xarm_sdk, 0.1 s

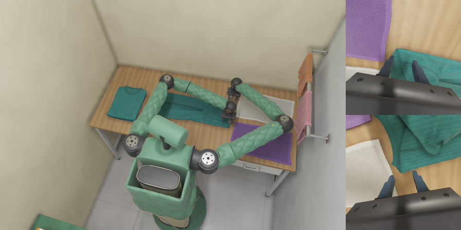R 791 -317 923, 0 4 -100, 1 100 4, 48. L 567 -306 922, 0 5 -100, 1 100 5, 48. Base. Camera -510 -339 2698, 49 22 -84, 27 -96 -10
right.set_servo_cartesian([791.5, -316.8, 922.7, 177.5, 0.1, 179.7])
right.set_gripper_position(370)
left.set_servo_cartesian([567.5, -305.7, 921.8, 177.1, -0.1, 179.4])
left.set_gripper_position(372)
base.move(0.0, 0.0, 0.0)

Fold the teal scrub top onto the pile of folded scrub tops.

right.set_servo_cartesian([798.9, -320.5, 898.8, 176.0, 0.0, 179.7])
left.set_servo_cartesian([571.2, -316.9, 899.1, 176.3, -0.2, 179.4])
